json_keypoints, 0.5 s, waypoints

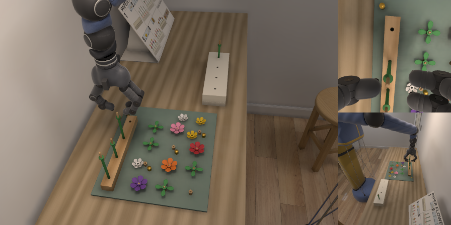R 860 41 174, -2 0 -100, -98 -22 2, 32, tips 0 -28 159, 15 26 160, -15 27 160. Base. Camera 427 575 817, 31 -63 -71, -92 -39 -6
{"arm": {"points": [861.9, 41.3, 293.9, 885.4, 46.7, 173.5, 834.7, 35.2, 174.3], "thumb": [0.0, -28.2, 158.7], "index": [15.2, 26.1, 160.1], "middle": [-15.2, 26.5, 160.3]}, "base": [0.0, 0.0, 0.000]}

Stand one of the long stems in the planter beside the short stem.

{"arm": {"points": [867.8, 57.4, 294.4, 892.3, 63.1, 174.2, 841.6, 51.6, 174.6], "thumb": [0.0, -28.1, 158.7], "index": [15.2, 26.2, 160.0], "middle": [-15.2, 25.9, 160.3]}, "base": [0.0, 0.1, 0.000]}
